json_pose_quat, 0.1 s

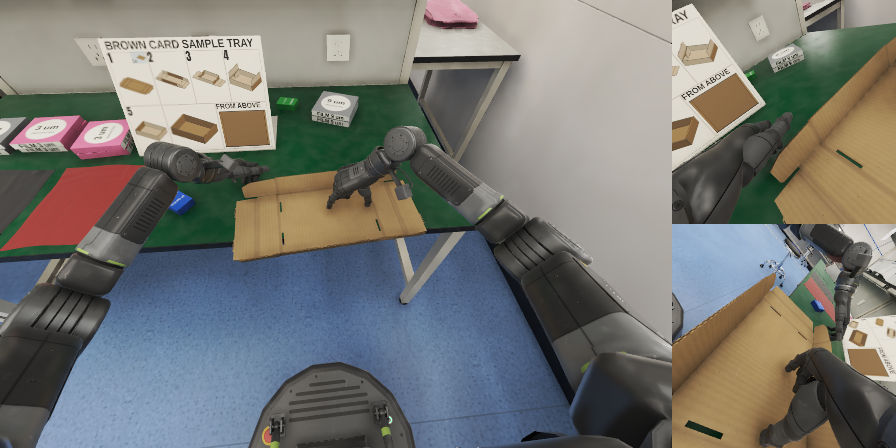R 568 -89 16, 13 1 -99, 0 100 1, 62, tips 15 -7 124, 15 96 126, 6 44 73, -10 40 65, -21 39 59. L 632 171 17, -7 -24 -97, -96 28 0, 0, tips 64 -96 80, 23 -81 105, 5 -84 111, -13 -78 105, -32 -68 91. Base. Head -6 46. Camera 146 -7 529, 57 -7 -82, -10 -99 2
{"right": {"position": [0.568, -0.089, 0.016], "rotation": [0.064, 0.001, 0.998, 0.005], "gripper": 0.062, "thumb": [0.015, -0.007, 0.124], "index": [0.015, 0.096, 0.126], "middle": [0.006, 0.044, 0.073], "ring": [-0.010, 0.040, 0.065], "little": [-0.021, 0.039, 0.059]}, "left": {"position": [0.632, 0.171, 0.017], "rotation": [0.100, 0.594, -0.794, 0.076], "gripper": 0.000, "thumb": [0.064, -0.096, 0.080], "index": [0.023, -0.081, 0.105], "middle": [0.005, -0.084, 0.111], "ring": [-0.013, -0.078, 0.105], "little": [-0.032, -0.068, 0.091]}, "base": [0.000, 0.000, 0.000], "head": [-0.101, 0.800]}

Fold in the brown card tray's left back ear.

{"right": {"position": [0.567, -0.092, 0.000], "rotation": [0.059, 0.001, 0.998, 0.008], "gripper": 0.061, "thumb": [0.015, -0.004, 0.125], "index": [0.015, 0.098, 0.125]}, "left": {"position": [0.632, 0.177, 0.016], "rotation": [0.101, 0.595, -0.794, 0.074], "thumb": [0.065, -0.096, 0.079]}, "head": [-0.104, 0.800]}
